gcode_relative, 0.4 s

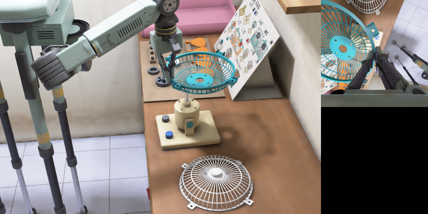R 555 -186 264, 3 1 -100, -92 -39 -3, 5. Base. Camera 578 -1473 1084, -3 81 -59, 100 2 -3

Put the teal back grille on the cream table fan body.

G91 G1 X-34.0 Y-2.3 Z-36.0 A0.2 B-0.5 C0.5 S0.1
